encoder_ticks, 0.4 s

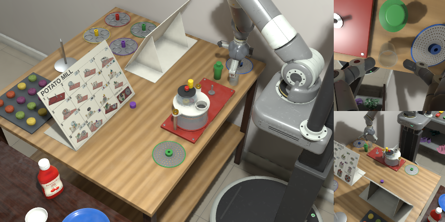R joints 1 47 -40 124 54 35 -20, 406 -266 80, 1 -3 -100, 19 -98 4, 58, tips 0 -42 166, 30 124 157, 0 40 168, -30 125 157. Torso joints 894. Camera -149 1188 1373, 38 -58 -72, -84 -55 0
2061,2586,1593,3459,2668,2447,1824,58,0,-42,166,30,124,157,0,40,168,-30,125,157,894

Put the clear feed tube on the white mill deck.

2083,2609,1625,3450,2709,2421,1804,58,0,-42,166,30,124,157,0,39,167,-30,125,157,894
